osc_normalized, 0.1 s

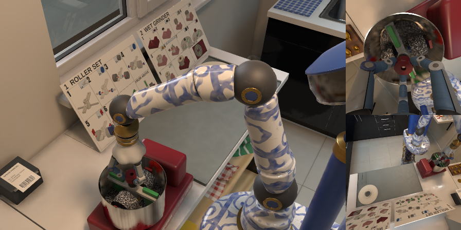R 433 133 1083, -2 1 -100, -77 -64 1, 32, tips 0 -24 145, 21 12 145, -21 11 145. Base. Camera -41 657 1961, 40 -62 -67, -84 -55 1

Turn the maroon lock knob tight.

[0.000, 0.000, 0.000, 0.000, 0.000, 0.000, 0.55, 0.000, 0.000, 0.000, 0.007, 0.006, -0.005, -0.007, 0.000, -0.005, 0.000, 0.000, 0.000]
